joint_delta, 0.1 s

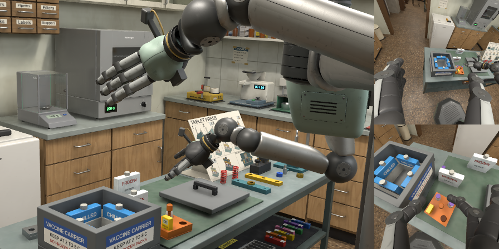R joints -15 -1 -18 123 21 -61 71, 518 -125 215, 72 10 -69, 18 -98 4, 42, tips 0 -31 145, 23 102 129, 0 29 147, -23 102 129. L joints 91 129 -68 142 -43 27 -166, 379 382 567, 73 -45 -52, -44 -89 14, 126, tips 0 76 145, 23 -74 147, 0 -74 147, -23 -74 147. Torso joints 919. Base. Camera -47 1200 678, 36 -91 -20, -93 -37 5

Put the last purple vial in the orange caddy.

R498498507500489500505501t500500500i500500500m500500500r500500500 L500498503504499497505500 B502545475
